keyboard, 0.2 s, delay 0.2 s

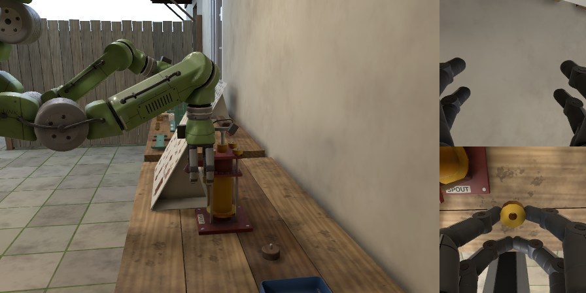R -46 299 829, 0 100 1, 14 1 -99, 19, tips 18 -17 146, 18 18 146, -18 5 142, -18 -5 142. L -85 113 1191, 80 41 43, -47 0 88, 102, tips 19 59 146, 18 -59 147, -18 -59 147, -18 58 147. Base. Camera 482, 0 25 97, 100 0 0

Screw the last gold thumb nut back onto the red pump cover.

R> a4 r19 w32 x15
